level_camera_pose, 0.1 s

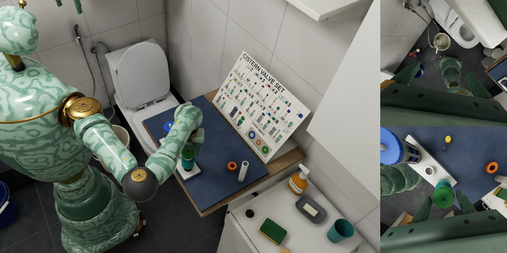R 0 959 625, 0 100 1, 100 0 -5, 59. L -528 723 1227, 0 100 0, 87 0 -50, 110. Base. Camera 1115, 1 79 61, 100 -1 0
R500740406500600501600500495059 L368681557500600500587500450110 B500500500

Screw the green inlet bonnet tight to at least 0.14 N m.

R500740406499600501592500540059
